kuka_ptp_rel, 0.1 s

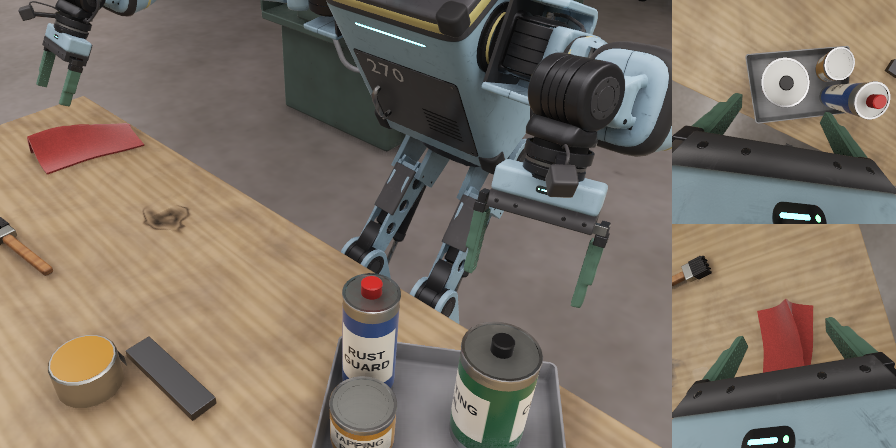R joints 114 72 -77 87 -102 70 -159, 605 -522 140, 50 -5 -87, -9 -100 0, 110. L joints 140 72 -92 88 -94 91 -149, 549 523 233, 33 9 -94, 27 -96 0, 110. Torso joints 373. Camera 1088 758 719, -57 -56 -60, -70 72 0

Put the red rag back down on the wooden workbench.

END
